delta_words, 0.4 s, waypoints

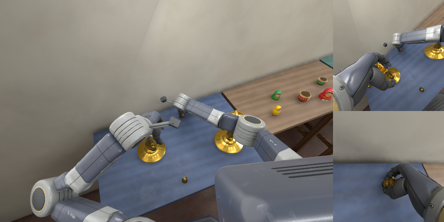R 25 822 650, -11 99 -5, 31 8 95, 19, tips 15 30 124, 24 63 125, 6 64 125, -10 40 63, -21 39 56. L -65 539 341, 18 98 1, 4 0 -100, 44, tips 15 -17 124, 23 -76 125, 7 -77 125, -10 -40 66, -21 -39 60. Base. Camera 842, -6 77 64, 100 8 0

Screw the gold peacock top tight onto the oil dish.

R right 14 up 45 near 30 ccw 11 close 15t503525491i497485495m499487495r500500496l500500497 L right 0 tipaway 0t500500500i500500500r500500500l500500500 B500500500
